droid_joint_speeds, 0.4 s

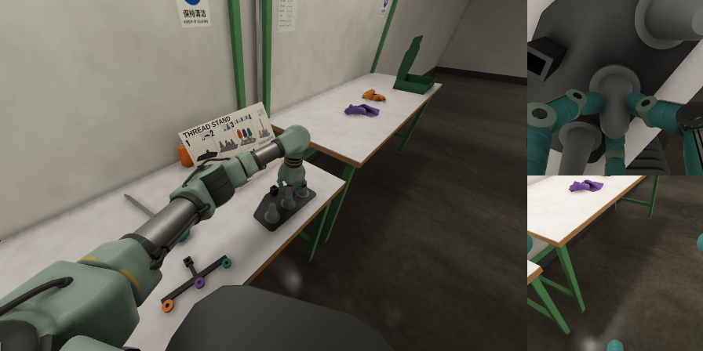R joints 52 108 -46 133 -145 41 -7, 460 -472 356, 94 -3 -34, -20 -86 -47, 142, tips 0 -82 147, 71 41 147, -71 41 147. L joints 73 6 -64 55 104 -122 -155, 618 57 62, 0 0 -100, 50 -86 0, 21, tips 0 18 146, 16 -10 146, -16 -9 146. Torso joints 305. Base. Head 15 40. Camera 106 19 589, 73 20 -65, 26 -97 0

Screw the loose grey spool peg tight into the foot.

[0.00, 0.00, 0.00, 0.00, 0.00, 0.00, 0.00, 0.00, 0.000, 0.000, 0.000, 0.000, 0.000, 0.000, 0.000, 0.000, 0.000, 0.02, 0.01, -0.01, 0.01, 0.03, -0.01, 0.18, 0.82, 0.000, 0.041, 0.018, 0.049, -0.032, 0.027, -0.058, -0.026, 0.028, 0.000, 0.000, 0.000, 0.000, 0.00, 0.00]
